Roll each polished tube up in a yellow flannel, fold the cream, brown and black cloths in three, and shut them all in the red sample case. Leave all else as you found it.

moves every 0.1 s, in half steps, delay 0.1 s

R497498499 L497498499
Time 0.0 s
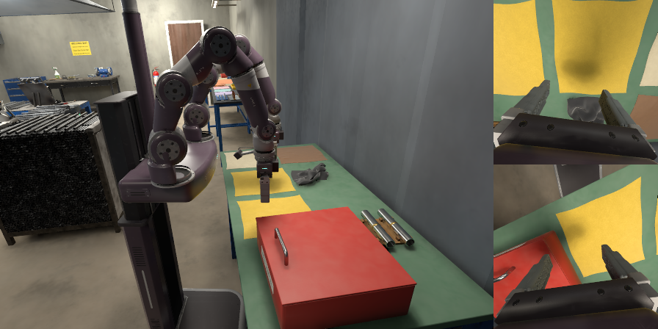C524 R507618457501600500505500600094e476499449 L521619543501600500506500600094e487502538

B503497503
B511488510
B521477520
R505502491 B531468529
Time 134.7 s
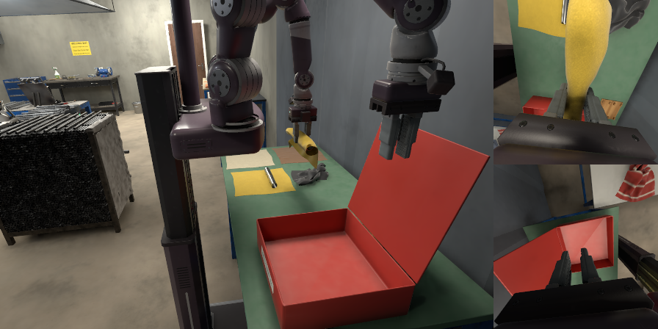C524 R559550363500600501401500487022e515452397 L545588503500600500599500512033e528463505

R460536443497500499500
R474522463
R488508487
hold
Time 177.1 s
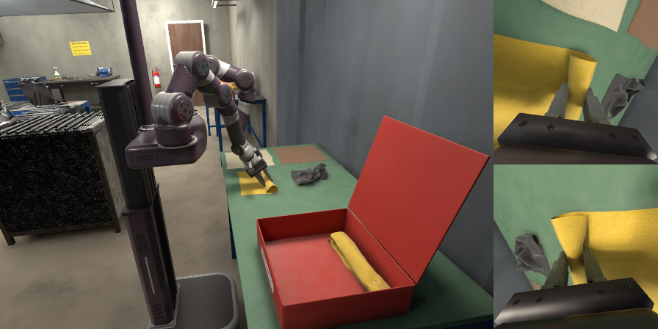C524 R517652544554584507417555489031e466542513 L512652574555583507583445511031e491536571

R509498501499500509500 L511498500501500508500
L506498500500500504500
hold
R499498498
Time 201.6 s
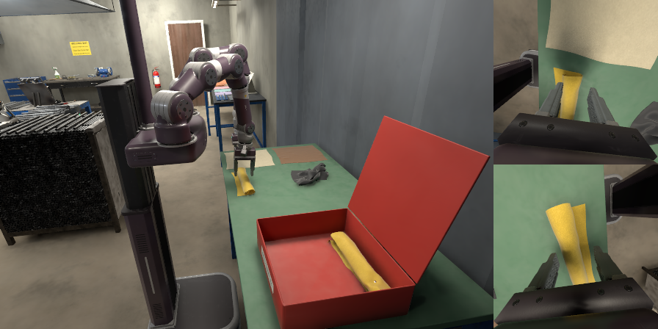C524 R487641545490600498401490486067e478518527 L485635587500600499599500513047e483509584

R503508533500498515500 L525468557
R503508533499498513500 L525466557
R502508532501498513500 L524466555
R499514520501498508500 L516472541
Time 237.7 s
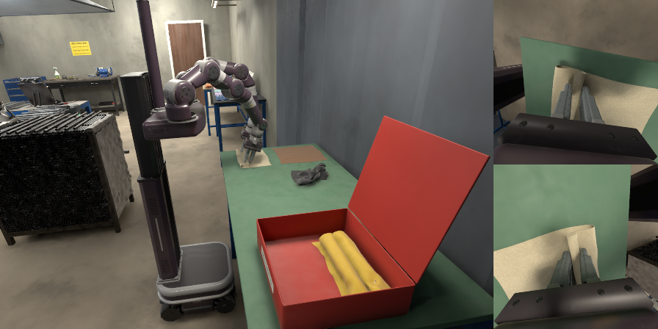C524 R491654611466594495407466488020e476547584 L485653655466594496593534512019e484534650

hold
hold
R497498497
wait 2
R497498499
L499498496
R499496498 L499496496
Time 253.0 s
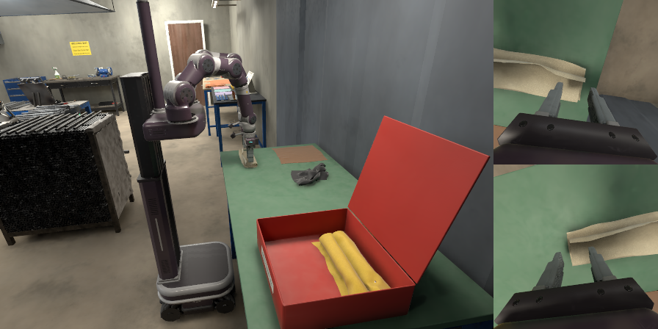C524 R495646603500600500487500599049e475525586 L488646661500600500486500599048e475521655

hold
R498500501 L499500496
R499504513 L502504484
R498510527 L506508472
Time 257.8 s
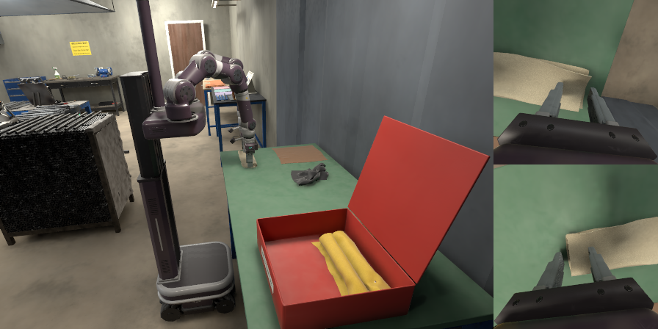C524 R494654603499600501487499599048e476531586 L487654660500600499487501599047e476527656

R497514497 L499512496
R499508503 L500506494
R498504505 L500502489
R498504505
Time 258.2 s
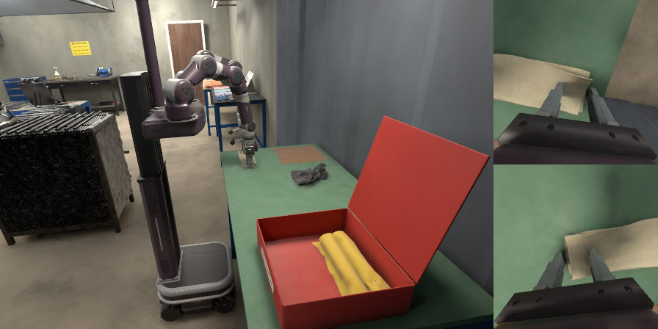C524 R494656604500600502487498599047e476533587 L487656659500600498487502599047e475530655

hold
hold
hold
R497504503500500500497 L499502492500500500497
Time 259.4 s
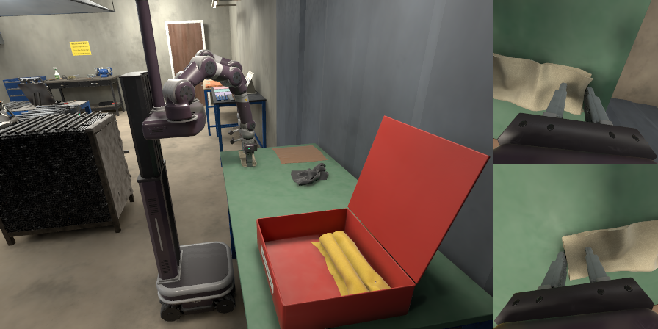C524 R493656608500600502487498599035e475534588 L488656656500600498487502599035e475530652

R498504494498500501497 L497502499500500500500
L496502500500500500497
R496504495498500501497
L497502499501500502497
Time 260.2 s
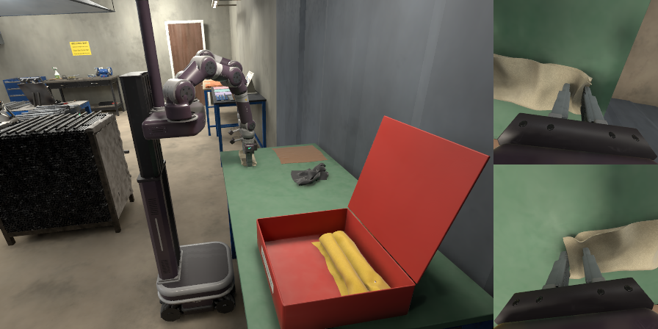C524 R494656608500600502487498599026e475534588 L488656656500600498487502599024e475530652

R498504494498500501497
L497502499500500500497
R496506495498500501497
L497502499503500501497
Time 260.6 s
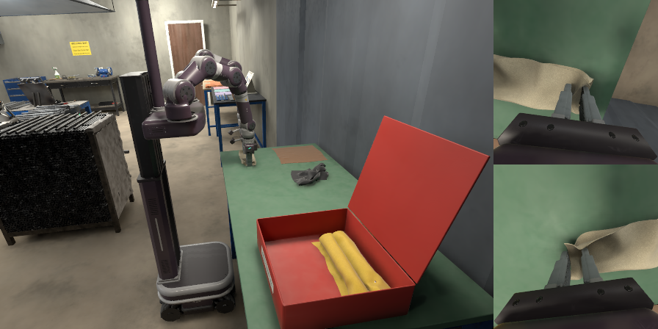C524 R494656608500600502487498599023e475534588 L488656656500600498487502599019e475530652

R496506495500500500497
hold
R496506495498500501497
hold
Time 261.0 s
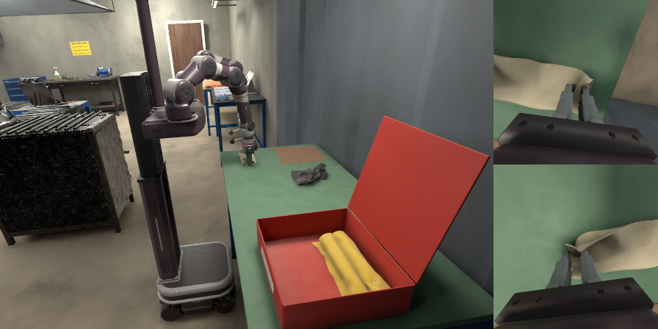C524 R494656608500600503487497599020e475534588 L488656656500600499487501599017e476530652

hold
R496506500498500501491 L498502494500500500492
R495506504 L498502490
R496506501498500501495
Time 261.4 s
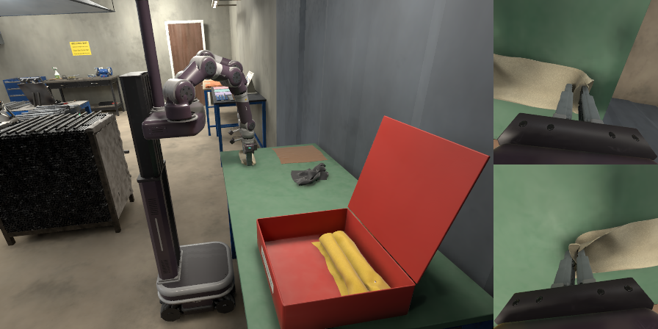C524 R493656608500600502487498599011e475534589 L488656655500600498487502599013e476530652

L496502495500500500494
R497506497500500500497
hold
hold
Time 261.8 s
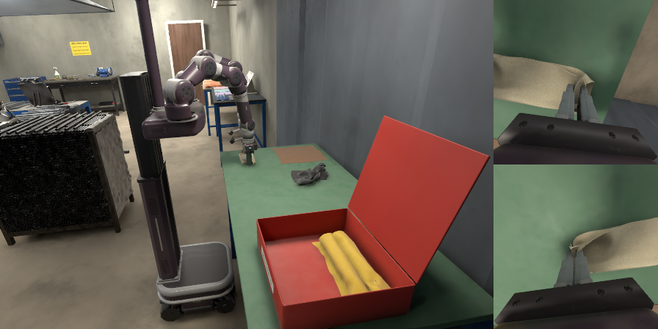C524 R493656609500600502487498599006e474534589 L488656655500600498487502599012e476530651

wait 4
R497496497 L497492497
R497484497 L497482497
R497476499498500501500 L497476499
R497472497 L497472499503500501500
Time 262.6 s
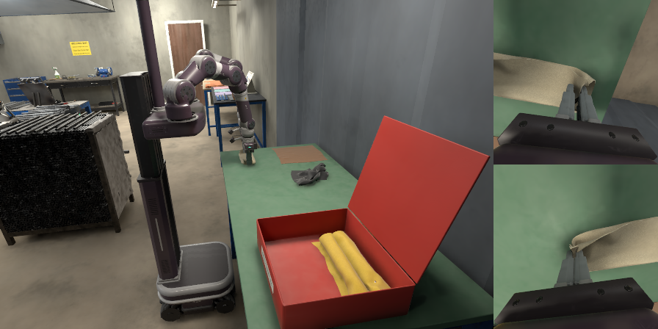C524 R493654609500600502487498599005e474533589 L488653655500600498487502599011e475528651

R499472498 L497472499
R499474496498500501500 L497474497
R499474498 L499474498
R499474498 L499476498502500499500
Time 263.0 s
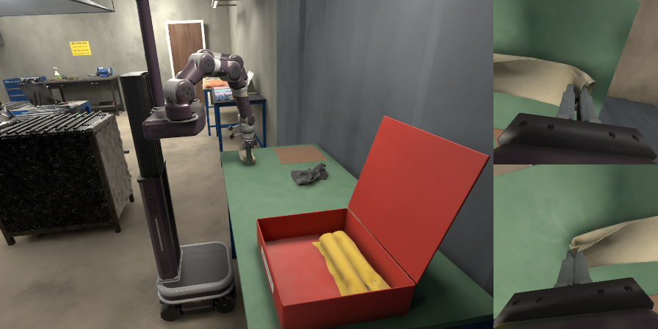C524 R493648609500600500487500599005e474528589 L488648655500600499487501599011e477523651

R499482498 L497484499
hold
hold
hold
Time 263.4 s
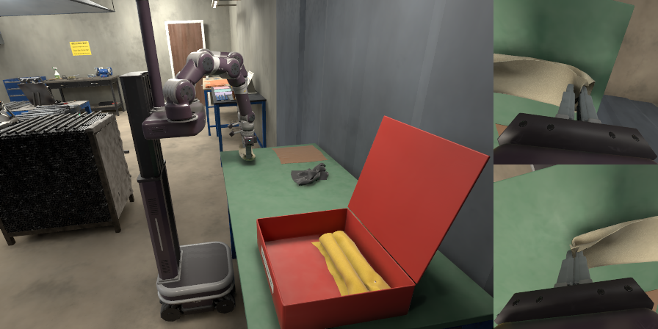C524 R493645609500600500487500599005e473525588 L488645655500600500487500599011e477519651

R499500498499500498500
R499496496 L499494496
R504474488 L502474488
R509452479 L506452478
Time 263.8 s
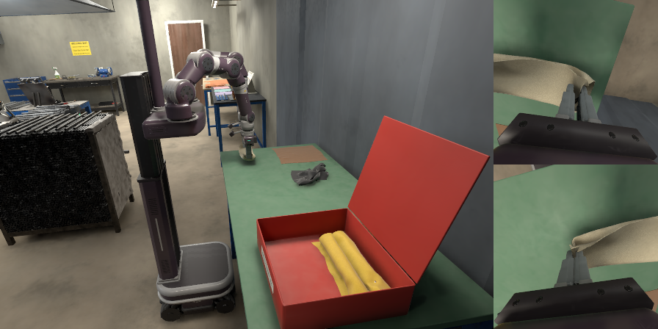C524 R493645608500600500487500599005e473525588 L488645655500600500487500599011e477519651

R509440473 L511440474
R510442470 L512442471
R515450457 L516450459
R523458444 L523458444
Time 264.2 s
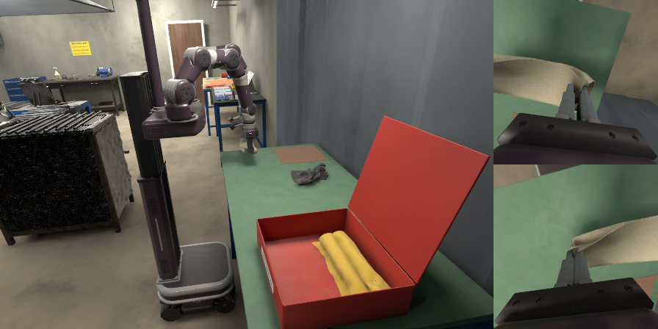C524 R496633603501600500487500599005e473514583 L490633649500600500487500599011e475509646

R528464435 L528464435
R530464434 L529464432
R528464435 L527464433
R526464436 L528464435
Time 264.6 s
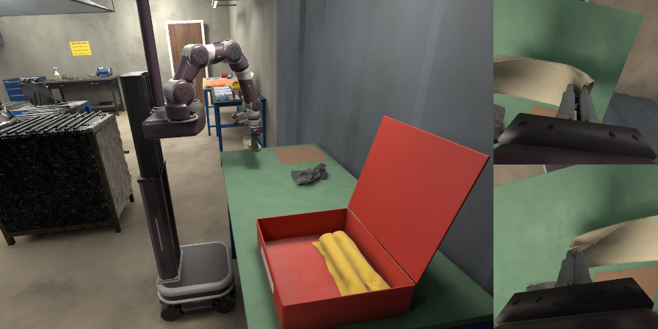C524 R502625590500600500487500599005e475507574 L496625636500600500487500599011e474503635

R525472438 L527472438
R524480441 L526480440
R525484443 L525484443500500500500
R525484445500500500500 L525484443
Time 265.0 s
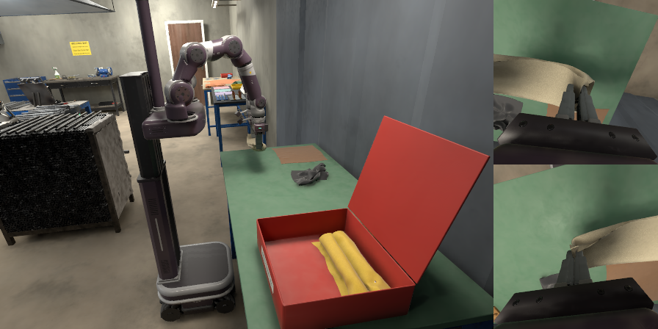C524 R507620577500600500487500599005e478502564 L502620623500600500487500599011e473500626

R525484445 L524484441
R525484443 L524484441
R523484444 L523486444
R523484444 L523486444
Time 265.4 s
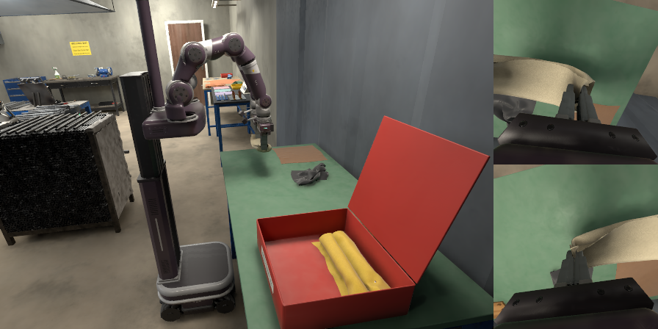C524 R513617565500600501487499599005e480499556 L507617611500600501487499599011e473500619

R522488437 L524488437
R521492429 L521492429
R522496425 L520496425
R522496425 L520496425
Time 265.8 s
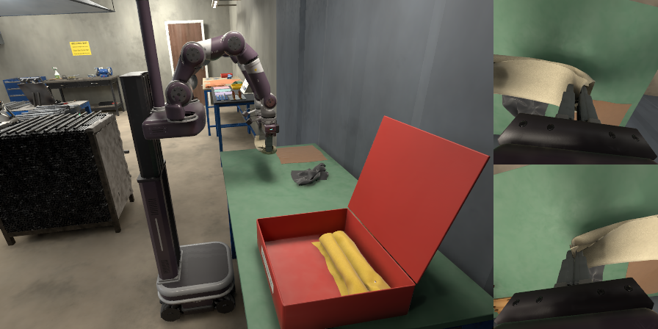C524 R518615551500600501487499599005e482498547 L512615597500600501487499599011e473502611

R520494427 L520496425
R518494432 L518494431
R511496457 L511496457
hold
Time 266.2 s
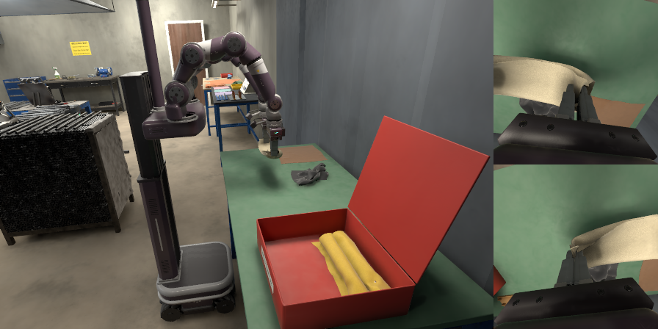C524 R522615536500600501487499599005e483499538 L516614582500600501487499599011e473506602

hold
hold
hold
hold
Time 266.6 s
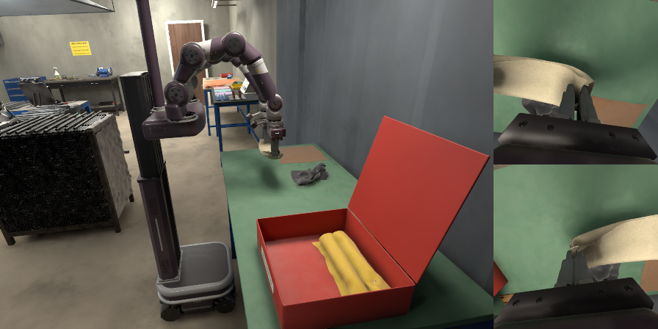C524 R522614536500600500487500599005e484499537 L517614582500600500487500599011e473507602

hold
R499498503 L499498503
hold
hold
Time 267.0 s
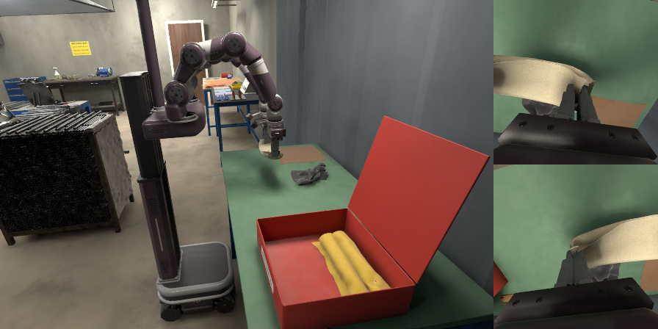C524 R523615535500600500487500599005e484499537 L517614582500600500487500599011e473507602

hold
R496498501
B500499500
B500494500
B500488500
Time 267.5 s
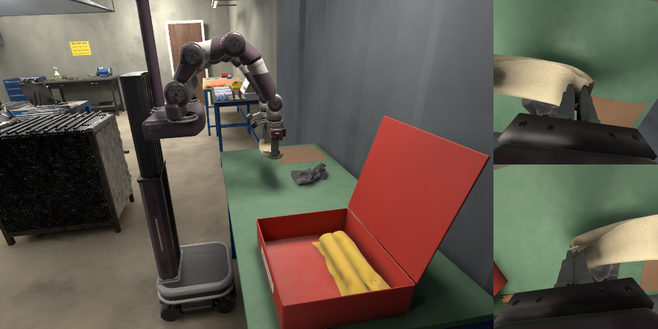C524 R522615536500600500487500599005e484499537 L517614582500600500487500599011e473507602

B500481500
B500475500
B500468500
B500462500
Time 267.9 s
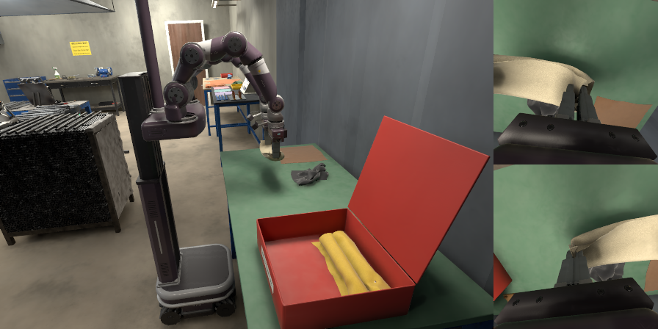C524 R523614529500600499487501599005e485499530 L518614575500600500487500599011e474507594

B500457500
B500452500
L497500499 B500447500
B500442500
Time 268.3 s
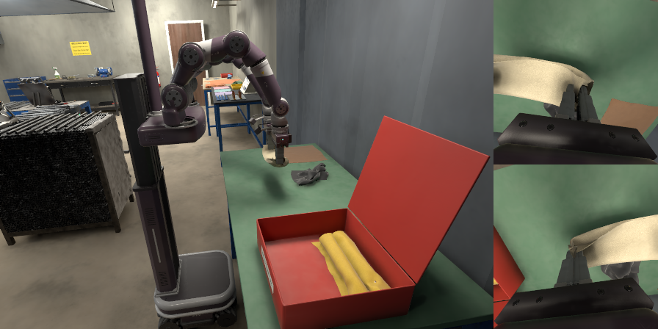C524 R526614511500600500487500599005e487499512 L520614557500600500487500599011e477507577

B500438500
B500435500
B500433500
B500431500
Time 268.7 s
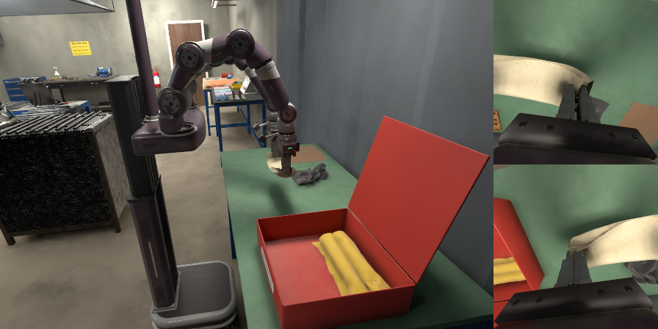C524 R529614486500600500487500599005e491499487 L524614532500600500487500599011e480507552

B499429500
B499428500
B500428500
B500429500
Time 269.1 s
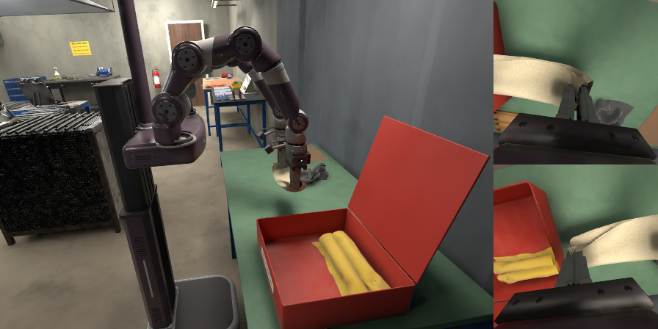C524 R533615457500600500487500599005e494499458 L527614503500600500487500599011e484507522

L499498503 B500429500
B500431500
B500433500
B500436500
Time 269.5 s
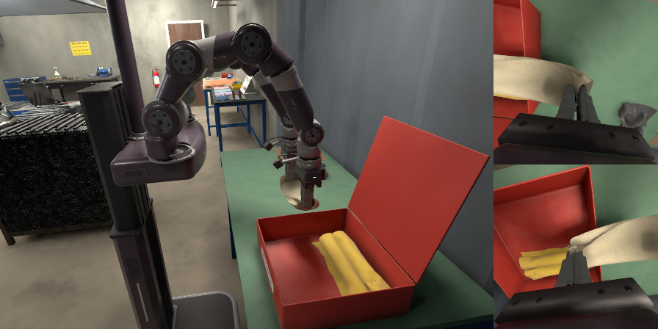C524 R538615427500600500487500599005e499499428 L532614473500600500487500599011e488507493

B500440500
B500444499
B500448499
B500453500
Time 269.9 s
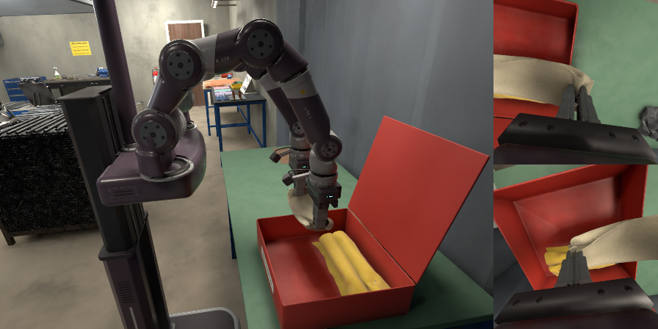C524 R541615401500600500487500599005e502499403 L535614448500600500487500599011e492507468

B500459500
B500464500
B500470500
B500476500
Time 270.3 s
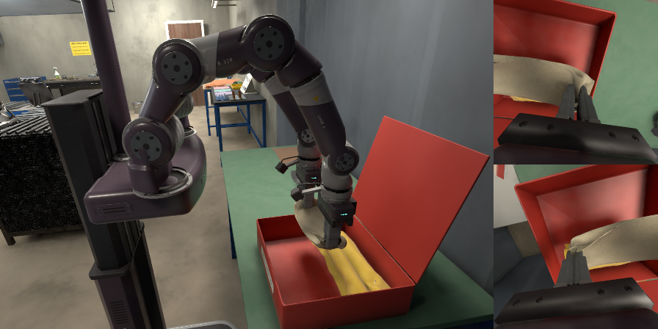C524 R543615383500600500487500599005e504499385 L538614430500600500487500599011e494507450

B500483500
B500490500
hold
hold
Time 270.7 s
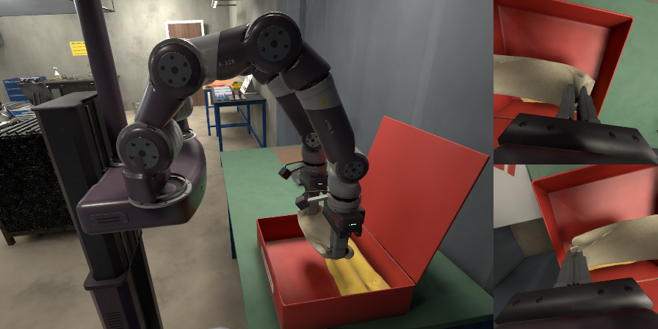C524 R544615376500600500487500599005e505499378 L539614422500600500487500599011e495507442

hold
hold
hold
hold
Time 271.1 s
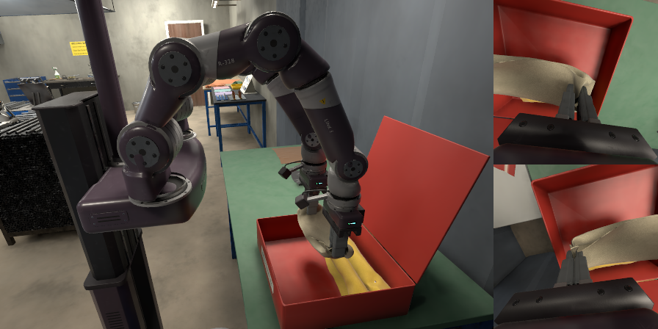C524 R544614376500600500487500599005e506499377 L539614423500600500487500599011e495507442

hold
hold
R498502505 L498502505
R499526518 L495526519
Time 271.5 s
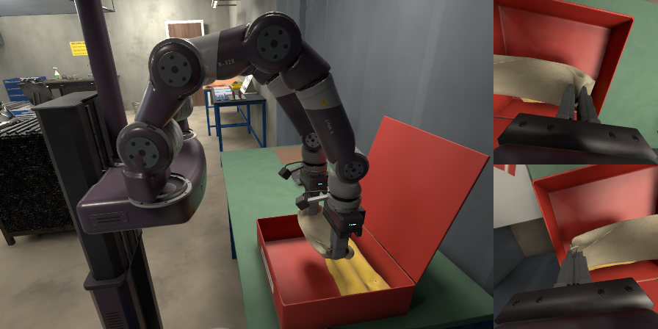C524 R544615376500600500487500599005e506499377 L539614422500600500487500599011e495507442

R498554529 L495554530
R499566524 L495568526
R500566511 L496568512
R498564501 L495566504
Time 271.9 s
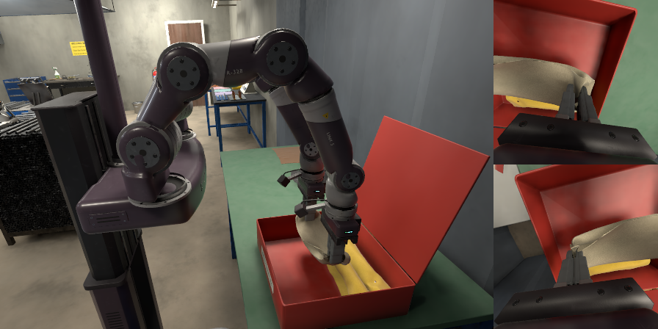C524 R545624380499600500487500599005e510506380 L538624426499600500487500599011e498513443

R496564500 L496564500
R496564500 L496564500499500498500
R498562501 L496562501
R498550501 L497550503
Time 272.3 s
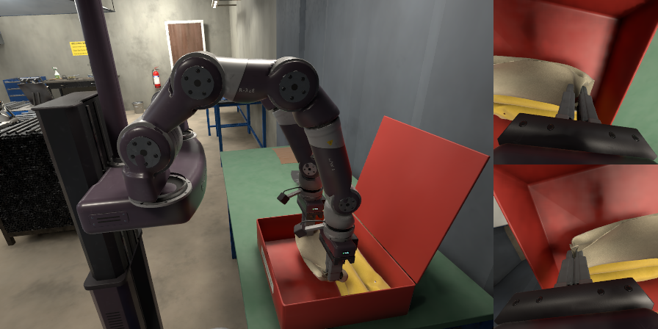C524 R545638380499600500487500599005e514518380 L538638426499600500487500599011e502524442

R498534501 L498536501
R498526501 L496528501
R496526501 L496526501
R498526501 L496526501
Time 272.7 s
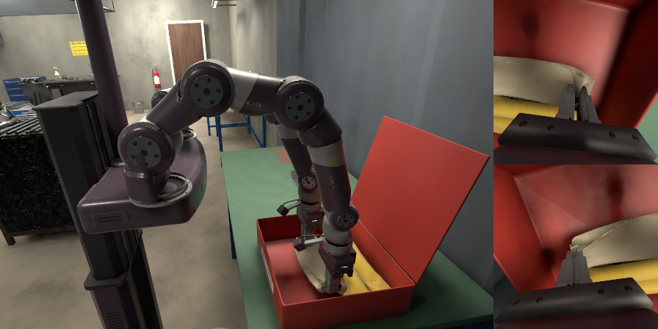C524 R545647380500600500487500599005e517526380 L538647426500600500487500599011e503532441

R498524501 L498524501
R498514501 L499516503
R497504503
hold
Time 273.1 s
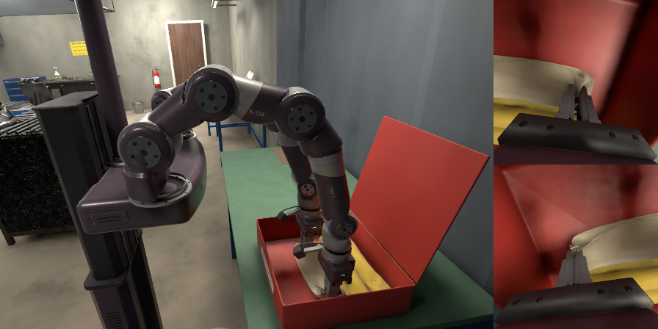C524 R545652380500600500487500599005e518531380 L538652426500600500487500599011e503537441

R496498501
hold
L498498501
R498498501500500500540 L498498501500500500539
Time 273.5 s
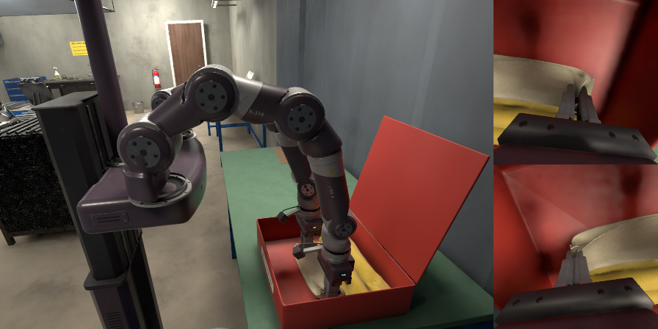C524 R545652380500600500487500599005e518531380 L538652427500600500487500599011e503537441

R498498501500500500540
R498498501500500500540
hold
hold
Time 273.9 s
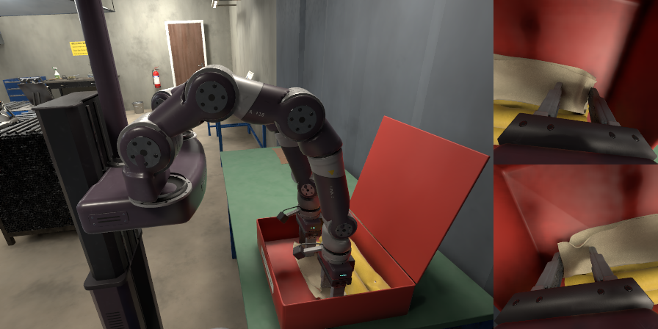C524 R545652380500600500487500599050e518531380 L538652426500600500487500599050e503537441

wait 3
R497490499 L497490503
R499484496 L497484508
R499480496 L497480510
R500478496 L497478508
R499470498 L498470505
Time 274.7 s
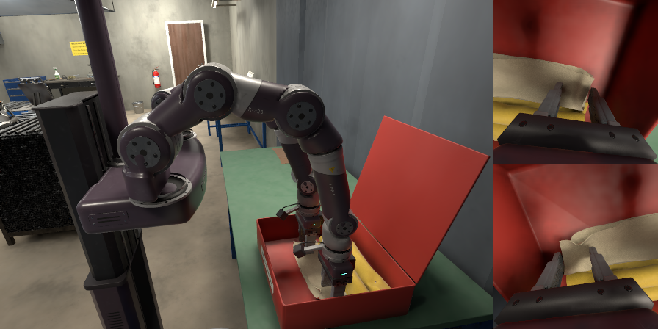C524 R545650379500600500487500599050e517529379 L538650427500600500487500599050e503534442

R498460501 L498460501
R497454503 L499456498
R497456503 L499456498
R497472503 L498472501
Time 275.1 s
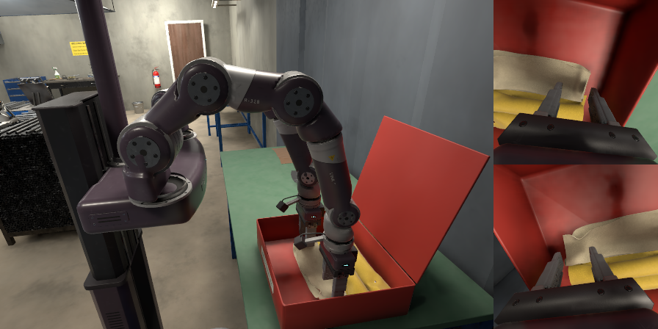C524 R545643379500600500487500599050e516522379 L538643428500600500487500599050e502527442

hold
hold
hold
R486512519 L490512491
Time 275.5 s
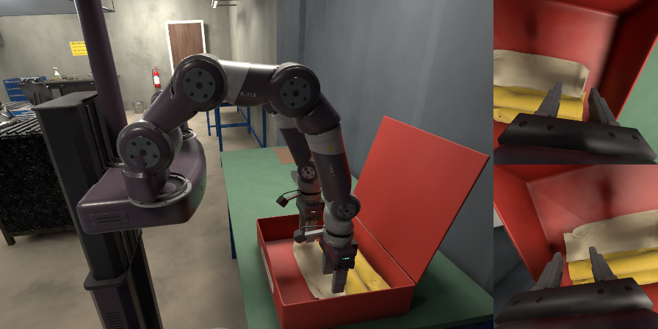C524 R545639379500600500487500599050e515519379 L538639427500600500487500599050e502525442

R473526535 L481526480
R465532542 L477534475
R468530539 L478534478
R477528524 L484530487
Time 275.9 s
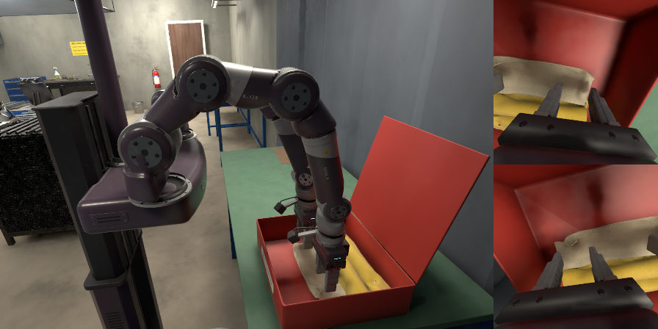C524 R541644385500600500487500599050e515522383 L535644424500600500487500599050e501528439

R488526509 L490526496
R494524500 L496522500
R497522497 L494522502
R498516490 L496514506
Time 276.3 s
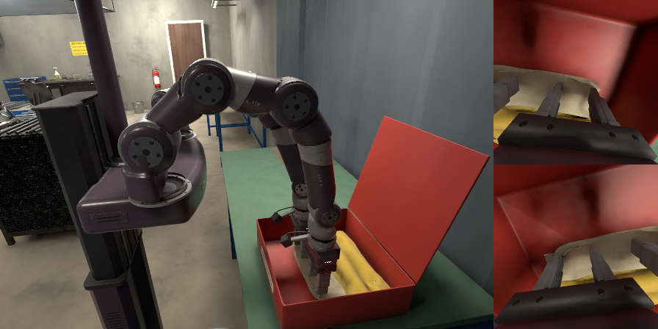C524 R538650387500600500487500599050e515527386 L533650422500600500487500599050e501533437

R501508482 L496508510
R502502478 L496504512
R500502478 L496504510
R500502483 L499502507
